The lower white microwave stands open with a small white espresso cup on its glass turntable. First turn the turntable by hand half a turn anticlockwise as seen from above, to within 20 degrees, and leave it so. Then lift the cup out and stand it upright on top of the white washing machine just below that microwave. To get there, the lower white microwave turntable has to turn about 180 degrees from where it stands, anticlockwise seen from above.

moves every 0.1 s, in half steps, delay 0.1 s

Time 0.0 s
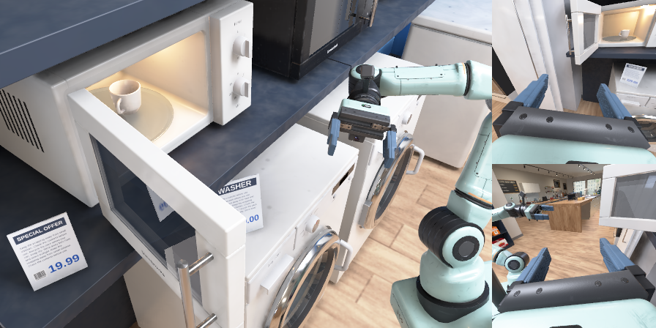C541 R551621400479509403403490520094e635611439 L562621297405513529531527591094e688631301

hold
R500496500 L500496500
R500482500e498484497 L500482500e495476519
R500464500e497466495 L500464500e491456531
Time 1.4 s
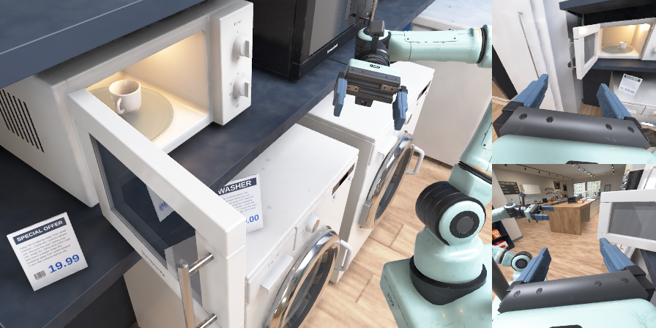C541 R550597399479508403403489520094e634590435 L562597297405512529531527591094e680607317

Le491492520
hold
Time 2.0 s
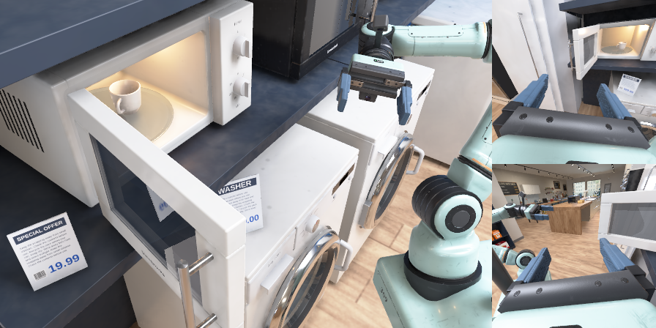C541 R551597400479509403403490520094e634589434 L563597297405513529531527591094e679606320

R460508496501516494500
R439512496501528494500
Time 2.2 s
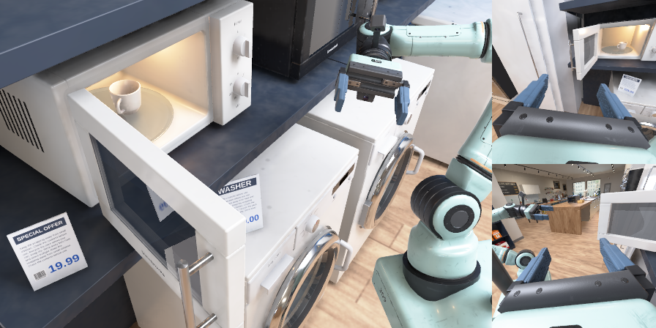C541 R548597399477509403403491523094e634588433 L562597297405513529531527591094e679606320

R422514496502534492483
R408516496502540492500
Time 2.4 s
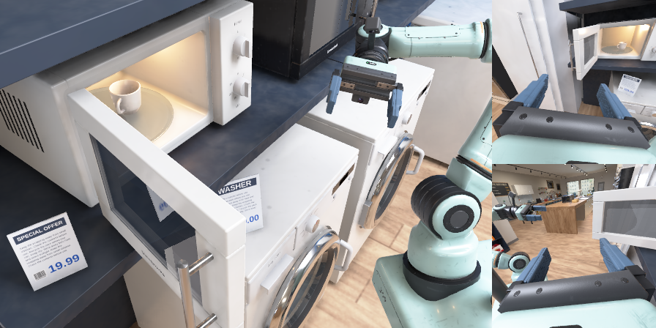C541 R543598399468510406405492531094e633587432 L563597297405513529531527591094e679606320

R404518496503542489476
R404520496503542489500
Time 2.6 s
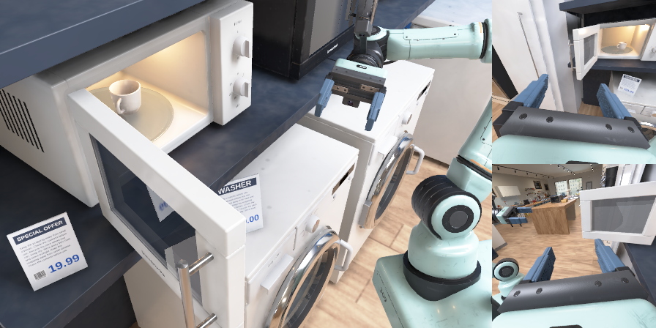C541 R534600399457512410410495542063e631585430 L562597297405513529531527591094e679606320

R405520498503542489484
R406520499501544490500
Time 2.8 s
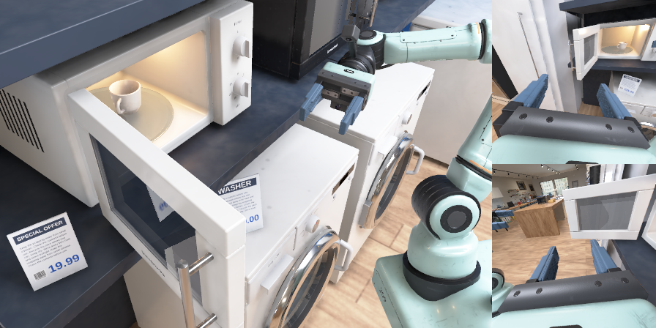C541 R526602398447515417416498553048e629584429 L562597297405513529531527591094e679606320

R406520499501544490485
R406520499503544489500
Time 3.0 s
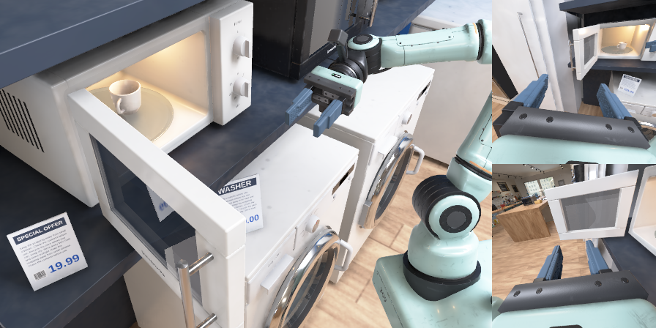C541 R517603398437517425423500564032e627583427 L562597297405513529531527591094e679606320

R406518499503542489485
R407518501503542489500
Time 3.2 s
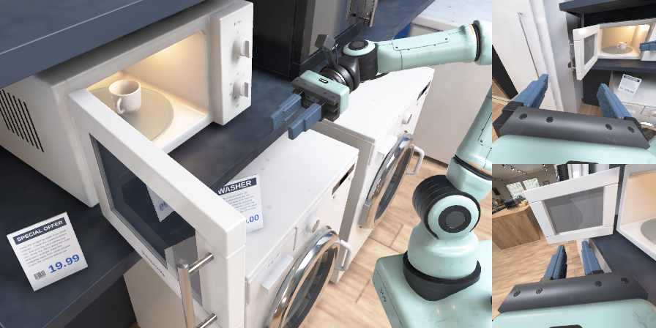C541 R509605398428520434433502574017e623581426 L562597297405513529531527591094e679606320

R407518501501544490484
R408518500504544491500
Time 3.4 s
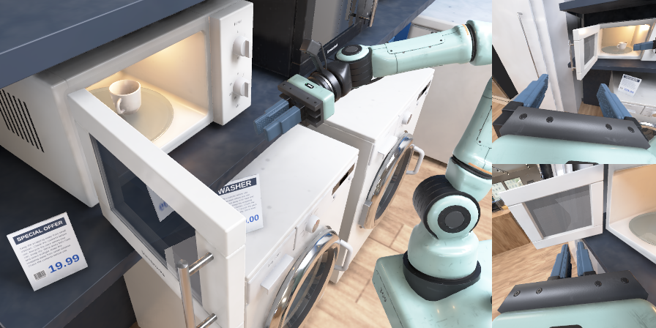C541 R500607398421523443443504582001e619580426 L562597297405513529531527591094e679606320

R410518499504544491500
R411520501504542491500
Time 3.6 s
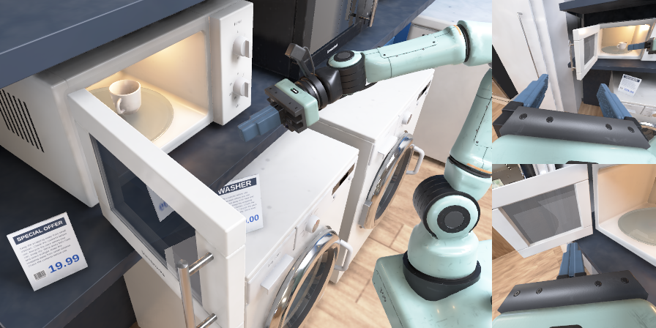C541 R492609398415526455454504589000e614579426 L562597297405513529531527591094e679606320

R411518504501542490500
R411518504501542490500
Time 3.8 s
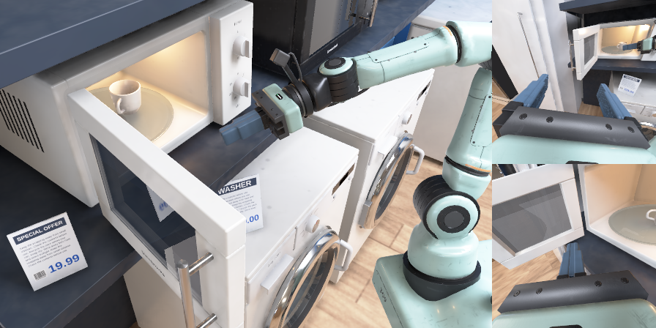C541 R484611398410529467467505594000e607578426 L562597297405513529531527591094e679606320

R413518507501544490500
R417518507503544489500
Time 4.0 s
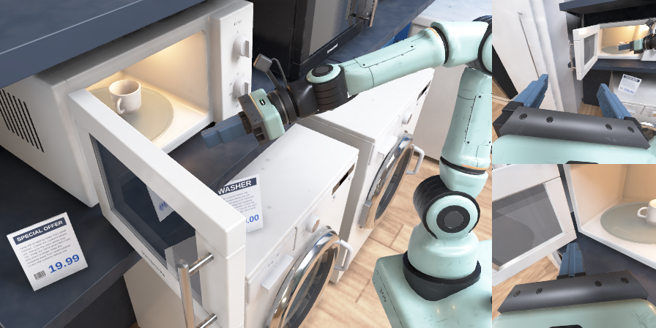C541 R476613398408532479479505598000e599578426 L562597297405513529531527591094e679606320

R420518512503542489500
R422518515504542491500
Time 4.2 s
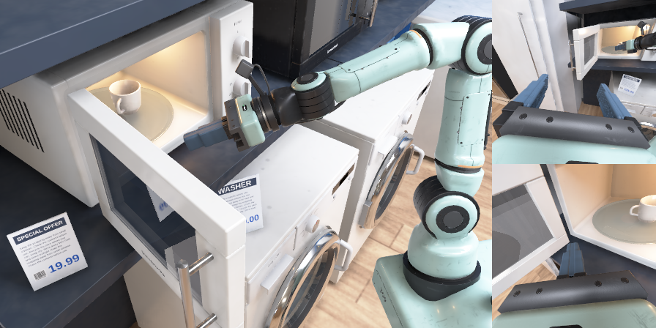C541 R468615399407536492493505600000e591579426 L562597297405513529531527591094e679606320

R424520518502542492500
R427520522502542492500
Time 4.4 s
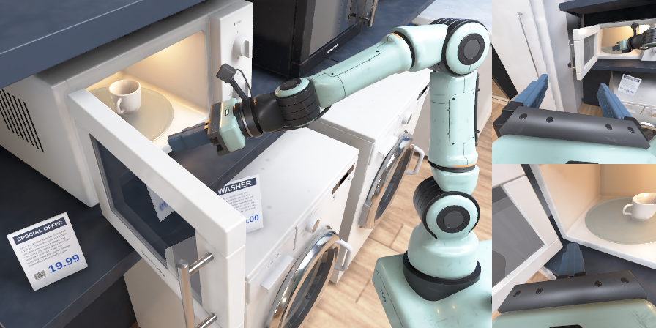C541 R461616401408539504506504600000e581581426 L562597297405513529531527591094e679606320

R431520526501542490500
R436520530503542489500
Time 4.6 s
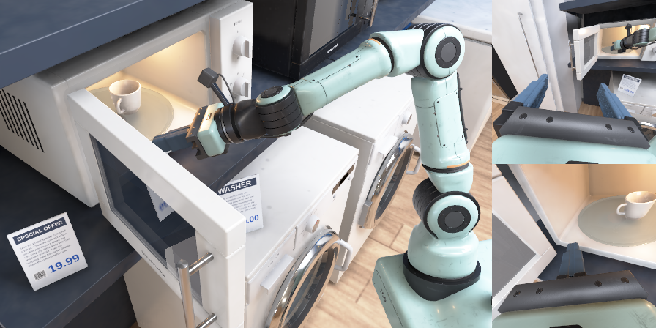C541 R455618403410541516519504598000e571584425 L562597297405513529531527591094e679606320

R443520530504540491500
R456518527503532493500
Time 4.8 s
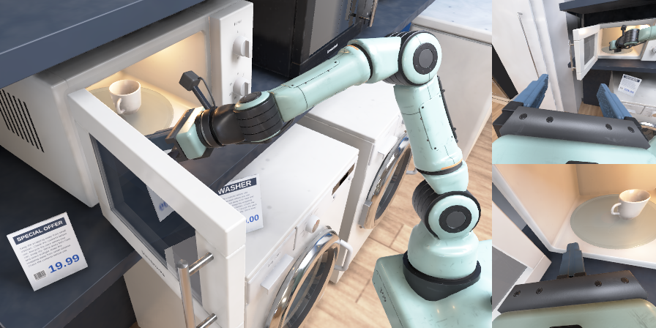C541 R449620405415545528532502595000e563587423 L562597297405513529531527591094e679606320

R467514523501524494500
R482506513501514497500
